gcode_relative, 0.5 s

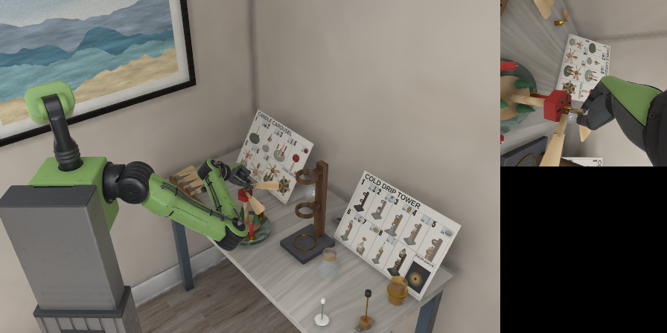R 456 -477 970, 0 -76 -65, 100 1 0, 0, tips 15 36 124, 16 55 125, 7 44 65, -10 42 58. Base. Camera -1039 -594 2052, 83 6 -55, 5 -100 -4

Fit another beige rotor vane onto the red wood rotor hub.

G91 G1 X-4.8 Y-5.3 Z-7.7 A1.9 B-3.8 C-0.2 S0.5
